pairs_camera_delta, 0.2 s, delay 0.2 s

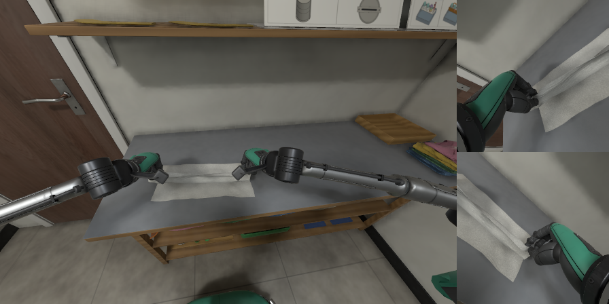R 71 69 529, -7 62 78, -25 -77 58, 0, tips 17 49 120, 29 54 125, 4 53 124, -13 49 121, -27 51 109. L -233 80 511, -3 59 81, -1 81 -59, 0, tips 14 -41 124, 21 -53 126, 3 -50 126, -13 -47 122, -28 -49 109. Base. Head -9 34. Camera 1281, 2 -73 -68

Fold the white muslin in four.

R: position x=-2 y=-40 z=-5 rotation rx=+5.7 ry=-0.9 rz=+1.2 thumb thumb_x=+2 thumb_y=+22 thumb_z=-13 index index_x=-9 index_y=-16 index_z=-8 middle middle_x=+0 middle_y=-8 middle_z=-4 ring ring_x=+0 ring_y=+0 ring_z=+0 little little_x=+0 little_y=+0 little_z=+0 | L: position x=-1 y=-42 z=-4 rotation rx=+5.3 ry=-0.5 rz=-0.5 thumb thumb_x=+6 thumb_y=-36 thumb_z=-20 index index_x=-2 index_y=+23 index_z=-11 middle middle_x=+1 middle_y=+10 middle_z=-5 ring ring_x=+0 ring_y=-1 ring_z=+0 little little_x=+0 little_y=+0 little_z=+0 | base forward=+0 left=+0 turn_left=+0.0 | head pan=-0.1 tilt=+0.0
